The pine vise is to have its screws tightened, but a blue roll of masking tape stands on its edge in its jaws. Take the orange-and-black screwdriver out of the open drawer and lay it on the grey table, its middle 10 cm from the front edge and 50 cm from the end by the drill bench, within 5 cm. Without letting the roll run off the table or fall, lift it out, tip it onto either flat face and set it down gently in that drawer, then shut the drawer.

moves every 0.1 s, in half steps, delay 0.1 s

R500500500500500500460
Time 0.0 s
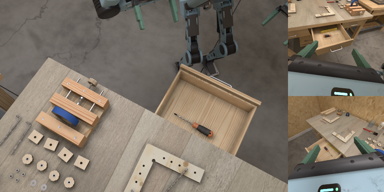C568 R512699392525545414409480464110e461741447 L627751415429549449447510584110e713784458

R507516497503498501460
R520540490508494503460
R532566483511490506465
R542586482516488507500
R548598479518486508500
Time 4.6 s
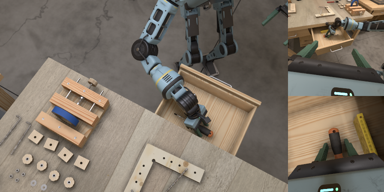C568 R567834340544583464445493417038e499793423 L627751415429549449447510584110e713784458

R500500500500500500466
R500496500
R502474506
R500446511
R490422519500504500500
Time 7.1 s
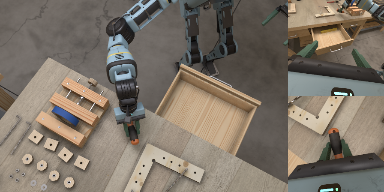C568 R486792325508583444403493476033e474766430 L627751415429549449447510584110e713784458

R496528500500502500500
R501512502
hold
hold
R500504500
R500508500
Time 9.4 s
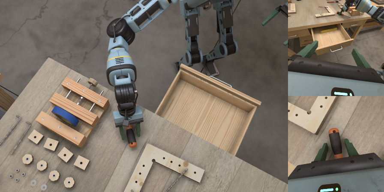C568 R485797325507583444403493477054e474767431 L627751415429549449447510584110e713784458

R486426518497496508500
R473420523491492514500
R458438525486490520500
R453464522485488523500
R454478520485486523500e458412559
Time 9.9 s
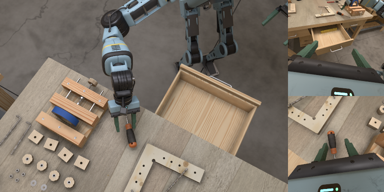C568 R478780330500579438406479473054e466755440 L627751415429549449447510584110e713784458

R462482517485486523500e469370553
R464478518485486523500e484350547
R459476520485486523500e499370541
R447474525481486524500e502408544
R447478525482486526500e503436542
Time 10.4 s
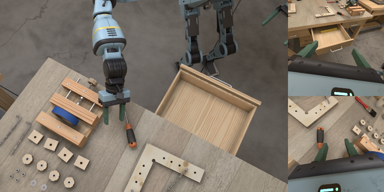C568 R466774335492568427418454466054e462723452 L627751415429549449447510584110e713784458

R447476525482486526500
R451476523483484528500
R451474523483484528500
R453476522482486526500
R451476523480486527500
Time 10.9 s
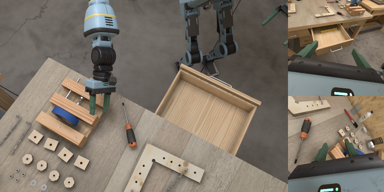C568 R453767342488552415438429466054e462714463 L627751415429549449447510584110e713784458

R454476524483484528500
R452476525483484528500
R451478523482486526500
R452486521480486527500
R449494518483486528500
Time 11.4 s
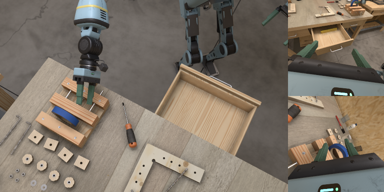C568 R439761349489533406463411473054e459722474 L627751415429549449447510584110e713784458

R448502516482484526500
R446508516482484526500e492544507
R448514516482486526500e495536498
R451518512483488524500
R461518509486490520500
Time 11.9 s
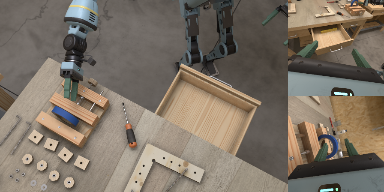C568 R425763353496515401490402485054e457733475 L627751415429549449447510584110e713784458

R472512506491494514500
R484506504495496508500
hold
hold
R500500500
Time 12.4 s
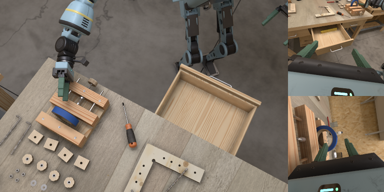C568 R420765355500509400501400491054e456736473 L627751415429549449447510584110e713784458

hold
R500502494
R499504481
R502506465
R501508452
R501508448
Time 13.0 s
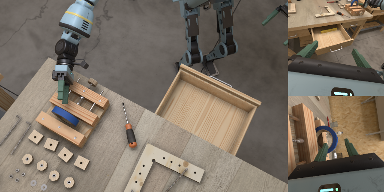C568 R420766350500509400500400491054e457737469 L627751415429549449447510584110e713784458

R502506454
R502506467
R502502478
R499500487
hold
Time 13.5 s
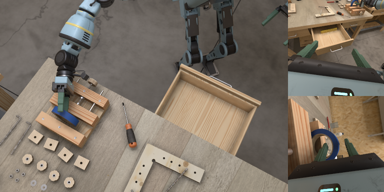C568 R421768339500509400500400491054e458740458 L627751415429549449447510584110e713784458

hold
R500500500
hold
R500500500500500500460
R500500500500500500460
R500500500500500500460
R500500500500500500462
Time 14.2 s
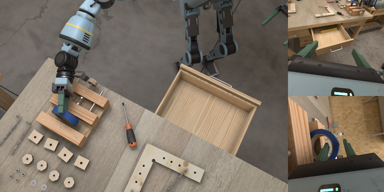C568 R421768339500509400500400491031e458740458 L627751415429549449447510584110e713784458

hold
hold
R500492500
R500476500
R500454500
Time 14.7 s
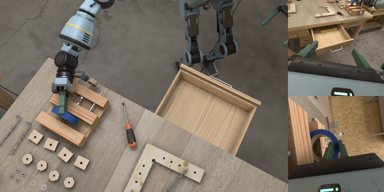C568 R421767339500509400500400491019e458739458 L627751415429549449447510584110e713784458

R500428500
R514418503503502497500e500450522
R538428509508506488500e503424529
R566450511514508482500e509414535
R585478514519510478500e515414533
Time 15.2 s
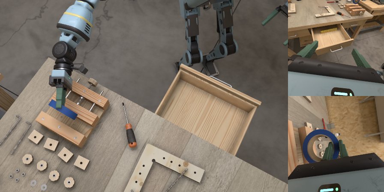C568 R426749340497513401494401487019e459724465 L627751415429549449447510584110e713784458

R591500519522512474500
R591510519522512474500
R591512521522512474500
R593514520524512474500
R596518521524512474500
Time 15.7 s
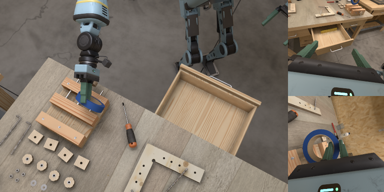C568 R451750345492535407468410469019e464707470 L627751415429549449447510584110e713784458

R599522522522510474500
R600526521522510474500
R600528521522512474500e515476483
R600532521522512474500e511486479
R600534521522512474500e505496474
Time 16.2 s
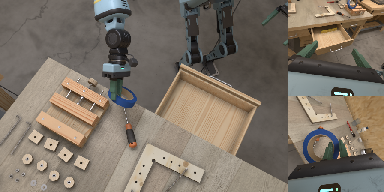C568 R475756350493554416446427458019e467700468 L627751415429549449447510584110e713784458

R601536523522512474500e502506467
R601538523522512474500e498514462
R600540521520510475500e496522456
R602542521520510475500e496530450
R600544519521510477500e499536442
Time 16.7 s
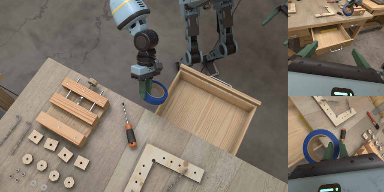C568 R506767357500572430425454452019e467704456 L627751415429549449447510584110e713784459

R598548520521510477500e503536437
R594552515519510478500e513526433
R589556513517510478500e525510432
R585562508516508479500e535500431
R581568503514506482500
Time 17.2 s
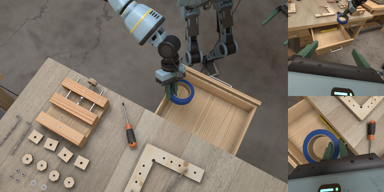C568 R531781361510582444413480454019e473709437 L627751415429549449447510584110e713784458

R572578498513506484500
R559586492509504486500
R549592488506502489500
R543596483505502492500
R537594484504502494500
